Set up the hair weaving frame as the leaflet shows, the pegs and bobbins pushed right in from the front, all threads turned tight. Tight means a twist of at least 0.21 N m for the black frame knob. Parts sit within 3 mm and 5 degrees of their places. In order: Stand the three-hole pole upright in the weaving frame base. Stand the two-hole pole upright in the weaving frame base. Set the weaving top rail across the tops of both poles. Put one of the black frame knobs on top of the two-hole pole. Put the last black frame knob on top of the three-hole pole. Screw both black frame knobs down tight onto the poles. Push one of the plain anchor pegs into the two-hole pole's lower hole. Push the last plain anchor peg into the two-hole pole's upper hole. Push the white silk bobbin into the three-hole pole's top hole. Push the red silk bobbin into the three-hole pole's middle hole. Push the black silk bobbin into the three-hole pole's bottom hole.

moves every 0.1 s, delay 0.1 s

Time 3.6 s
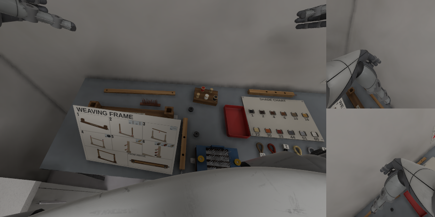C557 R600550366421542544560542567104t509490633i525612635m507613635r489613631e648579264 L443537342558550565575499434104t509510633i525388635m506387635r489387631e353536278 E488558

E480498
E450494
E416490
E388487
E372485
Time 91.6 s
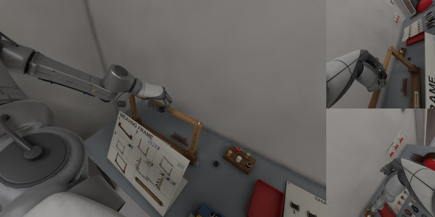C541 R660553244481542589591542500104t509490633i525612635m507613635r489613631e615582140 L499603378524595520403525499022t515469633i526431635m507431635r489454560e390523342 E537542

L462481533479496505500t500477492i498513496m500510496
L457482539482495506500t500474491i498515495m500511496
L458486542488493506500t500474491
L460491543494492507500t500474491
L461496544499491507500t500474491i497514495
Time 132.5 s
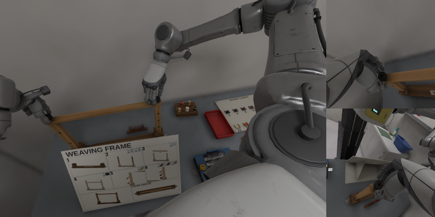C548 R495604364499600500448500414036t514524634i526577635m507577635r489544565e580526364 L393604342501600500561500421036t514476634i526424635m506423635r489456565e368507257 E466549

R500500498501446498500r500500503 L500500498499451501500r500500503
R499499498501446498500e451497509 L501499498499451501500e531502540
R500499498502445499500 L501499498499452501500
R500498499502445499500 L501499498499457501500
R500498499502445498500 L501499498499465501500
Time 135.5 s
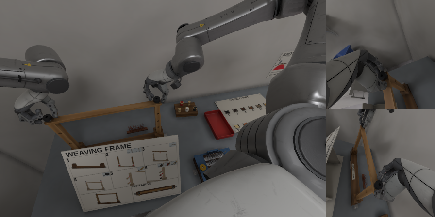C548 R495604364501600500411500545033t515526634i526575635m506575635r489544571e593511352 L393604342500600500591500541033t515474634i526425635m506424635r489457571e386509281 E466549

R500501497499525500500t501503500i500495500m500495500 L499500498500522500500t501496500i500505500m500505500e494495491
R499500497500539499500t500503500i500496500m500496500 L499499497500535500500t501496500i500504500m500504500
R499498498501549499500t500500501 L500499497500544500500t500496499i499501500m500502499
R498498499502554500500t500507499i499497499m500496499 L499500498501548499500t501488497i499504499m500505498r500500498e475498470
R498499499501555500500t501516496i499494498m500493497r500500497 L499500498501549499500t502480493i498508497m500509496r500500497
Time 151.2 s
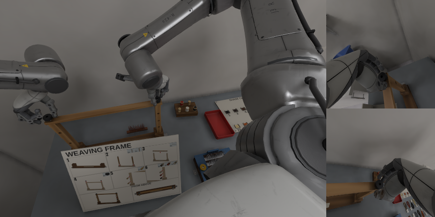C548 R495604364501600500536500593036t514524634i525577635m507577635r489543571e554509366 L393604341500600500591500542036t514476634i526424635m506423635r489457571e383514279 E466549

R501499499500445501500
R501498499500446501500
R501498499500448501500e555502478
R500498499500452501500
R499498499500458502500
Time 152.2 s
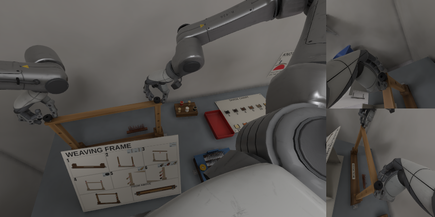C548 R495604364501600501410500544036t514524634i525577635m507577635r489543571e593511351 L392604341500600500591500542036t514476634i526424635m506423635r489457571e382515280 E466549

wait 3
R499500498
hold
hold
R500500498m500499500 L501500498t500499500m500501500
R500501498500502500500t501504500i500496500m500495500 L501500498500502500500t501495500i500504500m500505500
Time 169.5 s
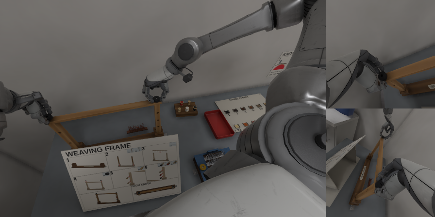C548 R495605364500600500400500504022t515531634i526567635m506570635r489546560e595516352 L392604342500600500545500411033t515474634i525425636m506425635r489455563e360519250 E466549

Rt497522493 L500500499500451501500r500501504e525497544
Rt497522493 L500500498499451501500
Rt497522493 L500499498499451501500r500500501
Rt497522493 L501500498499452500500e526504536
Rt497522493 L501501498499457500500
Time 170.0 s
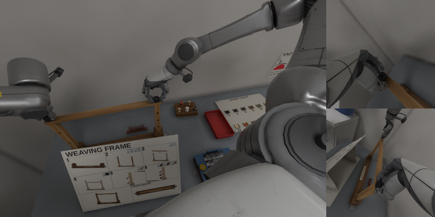C548 R494605364499600500400499504022t515531634i526567635m506570635r489546560e595516352 L392604342500600501600500491035t514475634i526423636m506424635r489457571e372519270 E466549

Rt497522493 L500499498498465500500
Rt497522493 L500500498498480500500
Rt497522493 L500500498
Rt497522493 L500500498500499500500
Rt497522493
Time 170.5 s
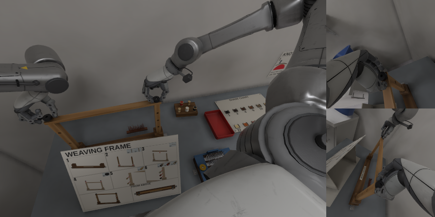C548 R494605364499600500400499504022t515531634i526567635m506570635r489546560e595516352 L392604342500600500591500541035t514475634i526423636m506424635r489456571e379521279 E466549

Rt497522493
Rt496522493 Li500502500m500501500
Rt496522493 L499500498t501496500i500505500m500504500
Rt496522493 L499501498500502500500i500505500
Rt496522493 L499500498500511500500i500506500m500504501
Rt496522493 L499500498500523500500t500497501m501504501
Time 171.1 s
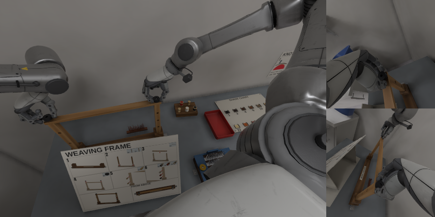C548 R494605364499600500400499504022t515531634i526567635m506570635r489546560e595516352 L392604342500600500591500541029t515472634i526427636m506427635r489456571e379521279 E466549

Rt496522493 L499499498500535500500t500501500i500501500m501500500e486495482
Rt496522493 L499499498500544500500t500493498i499503499m500503498r500500499
Rt496522493 L499499498501548500500t501484495i499507497m499506496r500500497e478496469
Rt496522493 L500500497501549499500t502478494i499510497m499509496
Rt496522493 L500499497500550499500t501480494r500500497
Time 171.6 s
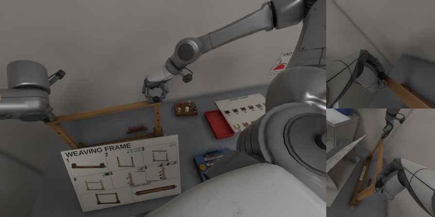C548 R494605364499600500400499504022t515531634i526567635m506570635r489546560e595516352 L392605342499600500594501466023t515470633i525432635m506430634r489456569e370518268 E466549

Rt496522493 L499499498500549499500t501480494i498510497m500510497r500500497e478502460
Rt496522493 L499499498501549499500t501480494r500500497
Rt496522493 L499499498501549499500t501480494r500500497e484501463
Rt496522493 L498499498501549499500t501480494r500499497
Rt496522493 L498499498500549499500t501480494r500499497e498487483
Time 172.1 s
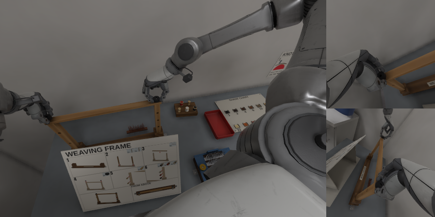C548 R494605364499600500400499504022t515531634i526567635m506570635r489546560e595516352 L392605342499600499530499405022t515469634i525432635m506431635r489456564e359519248 E466549

Rt496522493 L499499498500544498500t501480494
Rt496522493 L499499499501535498500t501480494r500499498e517466512
Rt496522493 L498499500501520499500t501480494
Rt496522493m500489495 Lt500480494r500499499
Rt495522493 L499499499500501500500t500483495i499509497m500508497r500499499
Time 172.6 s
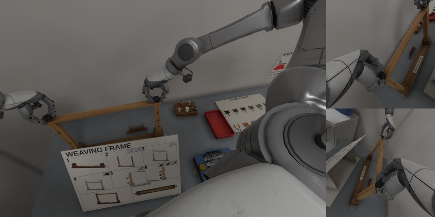C548 R494605364499600500400499504022t515531634i526567635m506570635r489546560e595516352 L392605342500600500470500404022t515469634i525432635m506431635r489455561e363507246 E466549

Rt495522493 L499499498t499487496i499507498m500506498
Rt495522493 Lt499487496
Rt495522493 Lt499490498i499505499m500505499
Rt495522493 Lt500496499i500502499m500502499
Rt495522493 L500498498500498500500t500501500i500500499m500500499
Rt495522493 L500499498500489500500i500499500m500499500
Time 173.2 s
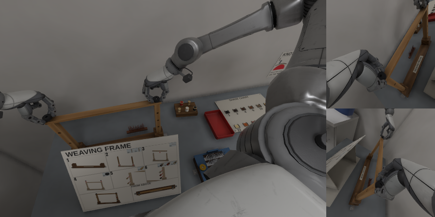C548 R494605364499600500400499504022t515531634i526568635m507570635r489546560e595516352 L392604342500600500470500405024t515470634i526431635m506430635r489454560e364506246 E466549

Rt495522493 L500499498500478500500
Rt495522493 L499499498500465500500t500500499i500499500m500499500
Rt495522493 L499499499501455500500t500502500i500498500m500497500
Rt495522493 L500499499501452500500t499504500i500496500m500496500e503514520
Rt495522493i500497499 L501500499501451501500t500503500m500497500
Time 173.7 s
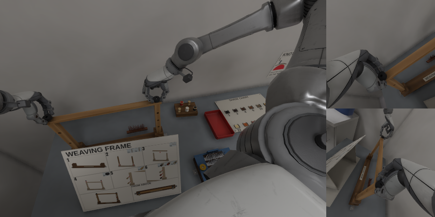C548 R495605364500600500400500504022t515531634i526567635m507570635r489546560e595516352 L392604342500600500528500404029t515472633i526428635m507427635r489454560e358518244 E466549

Rt495522493 L501500499500451501500i500497500m500498500r500501504e517499540
Rt495522493 L500500499499451501500i500498500r500503507
Rt495522493 L500499499499452501500t500500501i500498500m500499500r500503507e524499544
Rt495522493i499497499 L501500498499452501500r500501506
Rt495522493 L500500498499451501500r500500504e527502540
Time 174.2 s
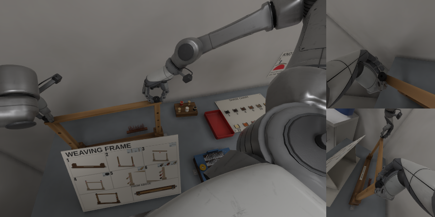C548 R494605364499600500400499504022t515531634i526567635m507570635r489546560e595516352 L392604342501600501593500464035t514475634i526424635m507424635r489457567e366519262 E466549

Rt495522493 L500500498499452501500r500500503
Rt495522493 L501499498499457500500
Rt495522493 L501500498499465500500e518505523
Rt495522493 L500500498499480500500
Rt495522493 L500499498499493500500
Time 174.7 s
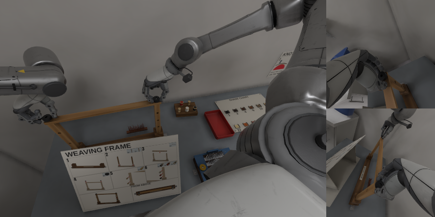C548 R494605364499600500400499504022t515531634i526568635m507570635r489546560e595516352 L392604342500600501592500539035t514475634i526424635m507424635r489457571e377521277 E466549

Rt495522493
Rt495522493
Rt495522493 Lt500498500i500501500m500501500
Rt495522493 Lt501495500i500504500m500505500
Rt495522493 L499501498500502500500t501495500
Rt495522493 L499501498500511500500t501495500i500504500m500505500
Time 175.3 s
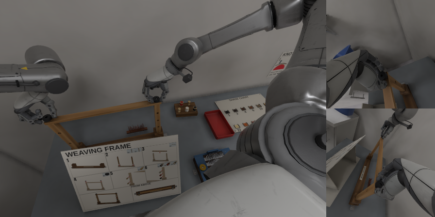C548 R494605364499600500400499504022t515531634i526568635m507570635r489546560e595516352 L392604342500600500591500542031t515473634i526425635m507425635r489457571e378521279 E466549

Rt495522493 L499500498500523500500t500500499i500504500m500504500
Rt495522493 L499500498500535500500i500504500m501500500
Rt495522493 L499500498500544500500t501492498i500502499m500502499r500500499e481494474
Rt495522493 L499499498501548499500t502482496i499505499m500506498r500500497
Rt495522493 L500499498501549499500t502476493i499508497m499510496
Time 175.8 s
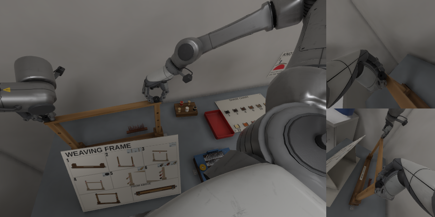C548 R494605364499600500400499504022t515531634i526568635m507570635r489546560e595516352 L392605342499600499599501484024t515470634i526430635m507430635r489457570e372519271 E466549

Rt495522493 L499499498500549499500t502478493r500500497e476501461
Rt495522493 L499499498500549499500t502479493i498510497m500511495r500500497
Rt495522493 L499499498501549499500t502479493r500500497e481503461
Rt495522493 L499499498501549499500t501479494m500511496r500500497
Rt495522493 L499499498501549499500t501479493r500499497e491496472
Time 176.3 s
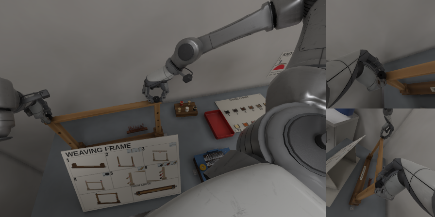C548 R494605364499600500400499504022t515531634i526568635m507570635r489546560e595516352 L392605342499600499555500416021t516468634i525430635m507430635r489457566e360519251 E466549

Rt495522493 L499499498501549498500t501479493r500499497
Rt495522493 L499499498500544498500t501479493
Rt495522493 L499499499501535498500t501479493r500499498e516467511
Rt495522493 L499499500501520499500t501479493
Rt495522492 Lt501479493r500499499
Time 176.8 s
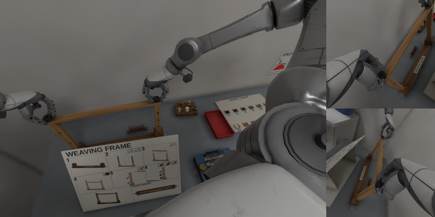C548 R495605364500600500400500504022t515531634i526568635m507570635r489546560e595516352 L392605342500600500472500404022t516468634i525430635m507430635r489455561e361510244 E466549

Rt495522493 Lt500482495i499508498m500509497r500498499
Rt495522493 Lt500486496i499507498m500508497
Rt495522493 Lt500489497i500505499m500506498
Rt495522493 L500498498t500496499i500502499m500502499r500501500
Rt495522493 L500498498500498500500t500500499i499500500m499500500r500501501
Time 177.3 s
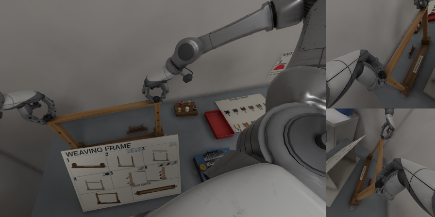C548 R495605364499600500400499504022t515531634i526568635m507570635r489546560e595516352 L392605342500600500470500405022t516468634i526430635m507430635r489453560e363507246 E466549

Rt495522493 L500499498500489500500t500500499i499499500m500499500
Rt495522493m499488495 L500499498500478500500t500500499
Rt495522493 L499499498500465500500t500501500i500499500m500499500
Rt495522493 L499499499501456500500t500502501i500497500m500497500e495524508
Rt495522493 L500499499501452501500t499505501i500495500m500496500r500501503
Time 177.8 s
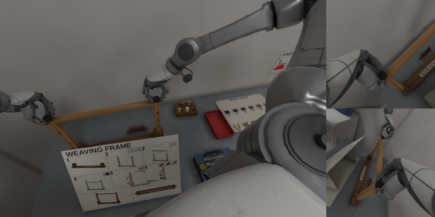C548 R495605364500600500400499504022t515531634i526568635m507570635r489546560e595516352 L392604342500600499510499401027t515471633i525427635m506428635r489454561e358516243 E466549

Rt495522493 L501499499501451501500i500495500r500501506
Rt495522493 L501500499500451501500i500498500m500498500r500502507e516501539
Rt495522493 L500500499499451501500r500501506
Rt495522493 L500500499499451501500r500501504e525497545
Rt495522493 L500500499499452501500
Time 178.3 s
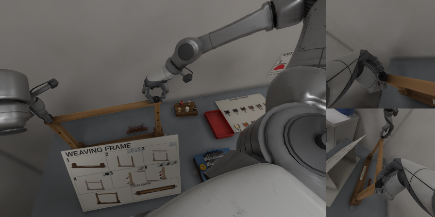C548 R494605364499600500400499504022t515531634i526568635m507570635r489546560e595516352 L392604342501600500585500448036t514475634i525423635m507423635r489456569e363520258 E466549

Rt495522493 L500499499499451501500r500500501e526502540
Rt495522493 L500500498499452501500r500500501
Rt495522493 L501500498499457501500
Rt495522493 L501500498499465500500e518504522
Rt495522493 L501500498499480500500
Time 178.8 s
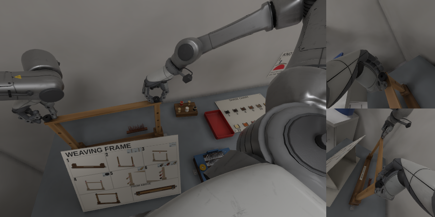C548 R494605364499600500400499504022t515531634i526568635m507570635r489546560e595516352 L392604342500600501595500530036t514475634i525423635m507423635r489457571e375522275 E466549

Rt495522493 L500499498499493500500
Rt495522493
Rt495522493
Rt495522493 Lt500498500i501501500m500502500
Rt495522493 L500501499t501494500i501504500m500505500
Rt494522493 L500501499500502500500i500504500m500505500
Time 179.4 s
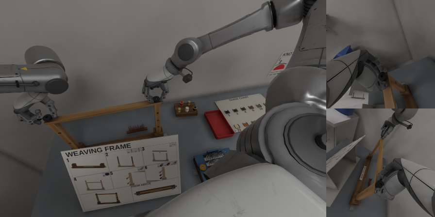C548 R494605364499600500400499504022t515531634i526568635m507570635r489546560e595516352 L392604341500600500591501542035t514475634i525423635m507424635r489457571e378522278 E466549

Rt494522493 L500500498500511500500t501495500i500504500m500505500
Rt494522493 L499500498500523500500t500501500i500504500m500504500
Rt494522493 L499500498500535499500i500504500
Rt494522493 L499500498500544499500t501494499i499501500m500502499e480497474
Rt494522493 L499500498501548499500t502484496i499504498m500505497r500500497
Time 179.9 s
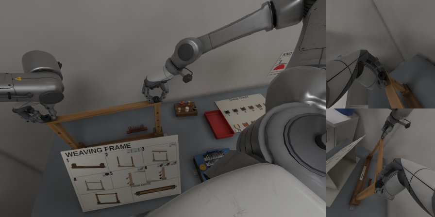C548 R494605364499600500400499504022t515531634i526568635m507570635r489546560e595516352 L392605342500600499599501511026t515472635i526430635m506431636r489457571e374521274 E466549

Rt494522492 L500500498501549499500t502477493i499509497m500509496e477497464
Rt494522493 L500499498501549500500t502478493i499511497m500510496r500500497
Rt494522493 L500499498501550500500t501479493i498512497r500500497
Rt494522493 L500499498500550499500t501480493r500500497e480503460
Rt494522492 L500499498500549498500t501480493r500500497
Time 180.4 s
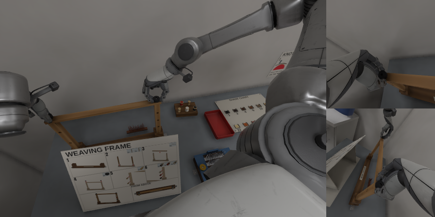C548 R494605364499600500400499504022t515531634i526568635m507570635r489546560e595516352 L392605342499600499576500435021t516467634i526429635m507432635r489457568e362520255 E466549

Rt494522492 L500499498501549498500t501480493r500499497e491496471
Rt494522492 L500499498501548499500t501480493r500499497
Rt494523492 L501499498500543499500t501479494r500499497
Rt494523493 L501499499500536499500t501479494e516466512
Rt494523493 L500499500501521499500t501479494i499511497r500499498
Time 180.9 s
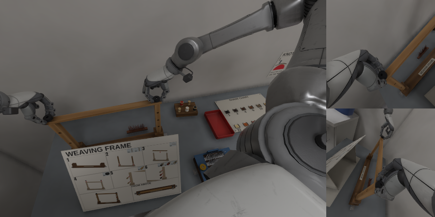C548 R495605364500600500400500504022t515530633i526567634m507569635r489546560e596516352 L392605341499600499488499401021t516468634i525429635m507432634r489455562e359514243 E466549

Rt494523492 Lt501478493
Rt494522492 Lt501479493i499510497m500508497r499498499
Rt494522493 L500499498t501480493
Rt494522493 Lt500480494
Rt494522493 Lt500485496i499507498m500506498
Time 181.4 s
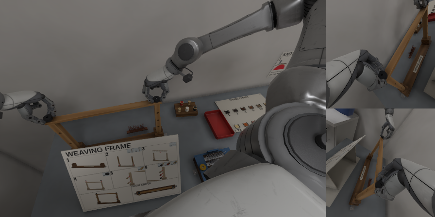C548 R495605364499600500400499504022t515530634i526567634m507569635r489546560e595516352 L392605342500600500470500405021t515468634i526430635m507433635r488453560e362508245 E466549

Rt494523493 L501498498t500495499i500502499m500502499
Rt494522493 L501498498500498500500t500500499i500499500m500499500
Rt494523493 L501499498500489500500t500500499
Rt494523492 L500499498500478500500t500500499i500499500
Rt494522492 L500499498500465500500i500499500m500499500
Rt494522493 L499499499500455500500t500502500i500497500m500497499e496522509
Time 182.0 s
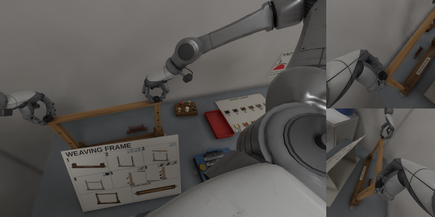C548 R495605364499600500400499504022t515531634i526567634m507570635r489546560e595516352 L392604342500600499493499400026t515471634i526428635m507430635r488453560e359514243 E466549

Rt494522493 L500499499501451500500t499505500i500495500m500493499r501502503
Rt494522493 L500499499501451501500m500494500r500501505e510505531
Rt494522493 L500500499500451501500t500502500r500501506
Rt494522493 L500500499500451501500m500499501r500501506e521499544
Rt494522493 L500500499500451501500r500501505
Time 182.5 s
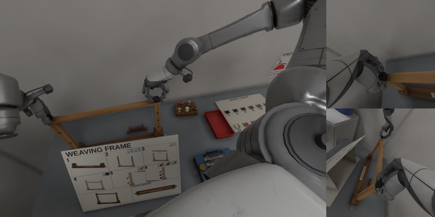C548 R494605364499600500400499504022t515531634i526567634m507570635r489546560e595516352 L392604342501600500574499433036t514475634i526423635m507423635r489455566e361520253 E466549

Rt494522493 L500499499499451501500r500502504e526500543
Rt494522493 L500499498499450501500
Rt494522493 L500499498499451501500
Rt493522493 L500500498499457501500e523506531
Rt493522493 L500500498499465501500
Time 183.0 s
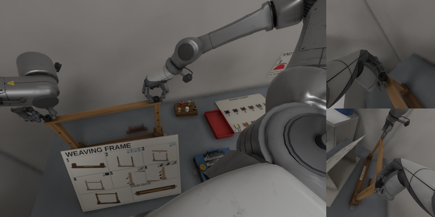C548 R494605364499600500400499504022t515531634i526567634m507570635r489546560e595516352 L392604342501600501599499517036t514475634i526423635m507423635r489457571e373521273 E466549

Rt493522493 L500499498499479501500
Rt493522493
Rt493522493
Rt493522493
Rt493522493 Li500501500m500502500
Rt493522493 Lt500497500i500504500m500505500
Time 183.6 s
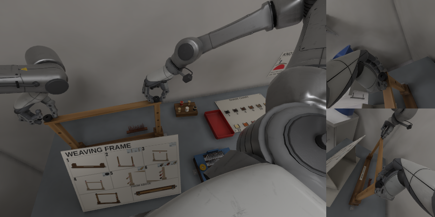C548 R494605364499600500400499504022t515531634i526567634m507569635r489546560e595516352 L392604341500600500591500541036t514475634i526423635m507423635r489457571e378522278 E466549

Rt493522493 L500500498500502500500t501493501
Rt493522493 L500501498500511500500t500497501i500504500m500505500
Rt493522493 L499500498500522500500t500502500i500504500m500504500
Rt493522493 L499500498500535500500i500504500
Rt493522493 L499500498500544499500t501495499i499500500e481496475
